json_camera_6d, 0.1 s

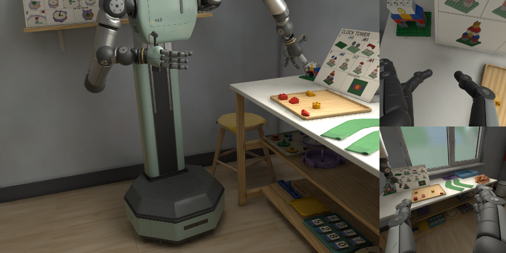R -14 -261 1427, 99 5 -11, -12 36 -92, 126, tips 0 -75 145, 23 74 147, 0 74 147, -23 74 147. L 552 -292 1877, 49 72 49, 37 34 -86, 44, tips 0 33 145, 23 -99 132, 0 -29 146, -23 -99 132. Base. Camera 1253, -7 -94 -34
{"right": {"position": [-0.014, -0.261, 1.427], "rotation": [0.003, -0.931, -0.366, -0.121, 0.363, -0.924], "gripper": 0.126, "thumb": [0.000, -0.075, 0.145], "index": [0.023, 0.074, 0.147], "middle": [0.000, 0.074, 0.147], "ring": [-0.023, 0.074, 0.147]}, "left": {"position": [0.552, -0.292, 1.877], "rotation": [0.790, -0.603, 0.106, 0.373, 0.337, -0.864], "gripper": 0.044, "thumb": [0.000, 0.033, 0.145], "index": [0.023, -0.099, 0.132], "middle": [0.000, -0.029, 0.146], "ring": [-0.023, -0.099, 0.132]}, "base": [0.000, 0.000, 0.000]}

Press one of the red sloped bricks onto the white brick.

{"right": {"position": [-0.015, -0.261, 1.427], "rotation": [0.002, -0.931, -0.366, -0.121, 0.363, -0.924], "gripper": 0.126, "thumb": [0.000, -0.075, 0.145], "index": [0.023, 0.074, 0.147], "middle": [0.000, 0.074, 0.147], "ring": [-0.023, 0.074, 0.147]}, "left": {"position": [0.528, -0.271, 1.832], "rotation": [0.830, -0.544, 0.123, 0.354, 0.343, -0.870], "gripper": 0.045, "thumb": [0.000, 0.032, 0.145], "index": [0.023, -0.103, 0.128], "middle": [0.000, -0.030, 0.147], "ring": [-0.023, -0.103, 0.128]}, "base": [0.000, 0.000, 0.000]}
